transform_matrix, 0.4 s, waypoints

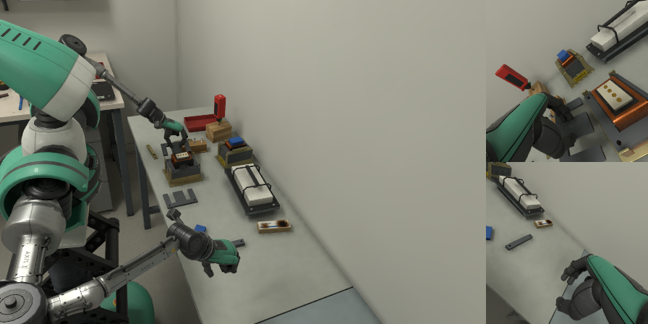R 411 -317 191, 0 0 -100, 95 30 0, 30, tips 15 25 124, 24 69 126, 6 70 125, -10 40 66, -22 40 59. L 389 430 91, 3 1 -100, -99 -16 -4, 24, tips 13 -29 123, 23 -65 124, 7 -70 125, -10 -43 56, -22 -42 51. Base. Camera 244 -912 1005, 26 76 -59, 96 -26 8
right matrix: -0.300 0.954 -0.003 0.411 0.954 0.300 0.004 -0.317 0.005 -0.002 -1.000 0.191; gripper: 0.030; thumb: 0.015 0.025 0.124; index: 0.024 0.069 0.126; middle: 0.006 0.070 0.125; ring: -0.010 0.040 0.066; little: -0.022 0.040 0.059
left matrix: 0.163 -0.986 0.035 0.389 -0.987 -0.162 0.009 0.430 -0.003 -0.036 -0.999 0.091; gripper: 0.024; thumb: 0.013 -0.029 0.123; index: 0.023 -0.065 0.124; middle: 0.007 -0.070 0.125; ring: -0.010 -0.043 0.056; little: -0.022 -0.042 0.051
base: 0.000 0.000 0.000

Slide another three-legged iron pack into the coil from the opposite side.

right matrix: -0.300 0.954 -0.003 0.411 0.954 0.300 0.005 -0.317 0.005 -0.002 -1.000 0.191; thumb: 0.015 0.025 0.125; middle: 0.006 0.069 0.125; little: -0.022 0.039 0.059
left matrix: 0.344 -0.938 0.034 0.388 -0.935 -0.346 -0.082 0.422 0.089 -0.003 -0.996 0.088; gripper: 0.009; thumb: 0.019 -0.059 0.110; index: 0.022 -0.051 0.120; middle: 0.005 -0.055 0.119; little: -0.021 -0.041 0.052
